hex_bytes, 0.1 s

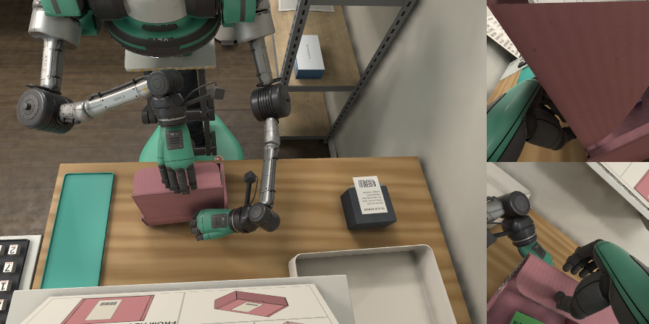R -89 677 285, 8 98 -16, 12 -17 -98, 36, tips 15 26 123, 21 74 125, 4 78 125, -13 79 122, -27 82 109. L -63 861 228, -24 96 17, 97 22 12, 10, tips 15 -34 124, 21 -59 125, 4 -59 125, -13 -60 122, -28 -62 109. Base. Camera 1696, 5 90 43, 100 -5 0

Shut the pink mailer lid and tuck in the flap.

7F87C587282B8008037AF7FC7EF800800800800800800800800800800800800800800800800800800800E46800800800800800800800800800800800800800800800800800800
